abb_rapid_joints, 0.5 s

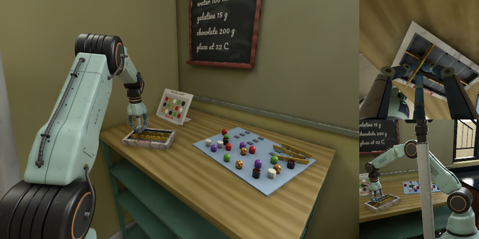R joints -45 34 77 -8 62 107, 404 408 51, 1 0 -100, 52 -86 1, 17, tips 0 -18 146, 13 8 146, -13 8 146. Torso joints 232. Base. Camera -34 -344 454, 64 67 -39, 71 -70 -3
MoveAbsJ [-45.0,34.3,77.0,-8.1,61.9,107.2], vmax, fine, tool0;
g_MoveTo 16.7;
Set_thumb [0.0,-17.7,146.3];
Set_index [13.2,8.1,146.1];
Set_middle [-13.5,8.2,146.3];
Set_torso [232.4];
Set_base [0.0,0.0,0.0];

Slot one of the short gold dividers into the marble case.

MoveAbsJ [-45.8,33.8,75.5,-8.1,64.0,108.5], vmax, fine, tool0;
g_MoveTo 17.3;
Set_thumb [0.0,-17.3,145.8];
Set_index [13.4,8.3,146.3];
Set_middle [-13.9,8.7,146.4];
